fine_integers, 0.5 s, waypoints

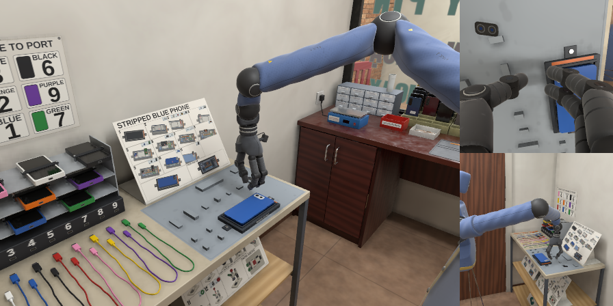R 804 -139 59, -6 0 -100, -99 11 5, 27, tips 0 -25 176, 15 25 178, -15 24 178. Base. Camera 84 557 636, 69 -58 -42, -65 -76 -1
80400,-13875,5926,20642,-23097,-528,2674,0,-2454,17609,1517,2497,17803,-1517,2443,17779,0,0,0

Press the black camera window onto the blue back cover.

87585,-20274,5184,18375,-24730,-657,2360,0,-2390,17635,1517,2239,17780,-1517,2209,17774,-2,-1,1
